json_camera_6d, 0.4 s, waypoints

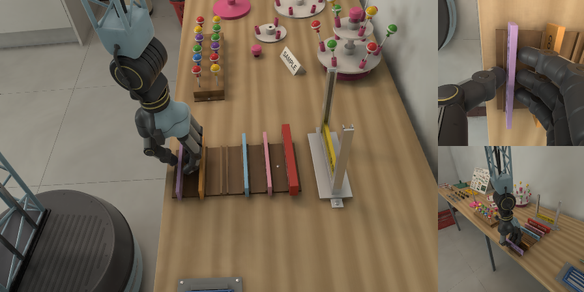R -91 26 946, 19 64 75, 98 -12 -15, 13, tips 0 -19 175, 30 17 178, 0 17 178, -30 17 178. Camera 762, -10 -65 -75
{"arm": {"position": [-0.091, 0.026, 0.946], "rotation": [0.010, -0.762, 0.648, 0.981, -0.117, -0.153], "gripper": 0.013, "thumb": [0.000, -0.019, 0.175], "index": [0.030, 0.017, 0.178], "middle": [0.000, 0.017, 0.178], "ring": [-0.030, 0.017, 0.178]}}

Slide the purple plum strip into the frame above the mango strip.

{"arm": {"position": [-0.091, 0.026, 0.945], "rotation": [0.011, -0.762, 0.648, 0.981, -0.118, -0.155], "gripper": 0.005, "thumb": [0.000, -0.015, 0.176], "index": [0.030, 0.012, 0.178], "middle": [0.000, 0.012, 0.178], "ring": [-0.030, 0.012, 0.178]}}
